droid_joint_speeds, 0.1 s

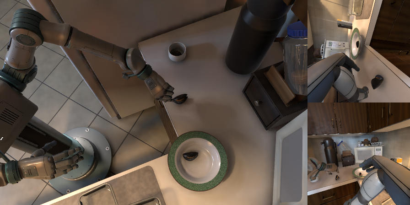R joints 143 57 62 131 70 26 -89, 454 37 1185, 7 77 -63, 94 16 31, 93, tips 15 -10 122, 21 103 119, 4 105 123, -13 105 119, -28 101 98. L joints 152 13 -24 99 -103 30 14, 625 418 1014, 46 45 -77, -70 71 -1, 28, tips 15 -15 122, 15 -80 123, 6 -36 87, -9 -31 78, -18 -32 70. Torso joints 776. Camera 830 41 1889, -25 33 -91, 88 46 -8

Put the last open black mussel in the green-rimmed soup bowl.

[0.01, 0.01, 0.01, 0.02, -0.02, 0.02, 0.02, 0.00, 0.000, 0.000, 0.000, 0.000, 0.000, 0.000, 0.000, 0.000, 0.000, 0.000, 0.000, 0.000, 0.000, 0.000, 0.000, -0.07, 0.14, 0.07, -0.01, 0.25, -0.11, -0.25, 0.70, 0.000, 0.000, 0.000, 0.000, 0.000, 0.000, 0.000, 0.000, 0.000, 0.000, 0.000, 0.000, 0.000, 0.000, 0.000, 0.001]
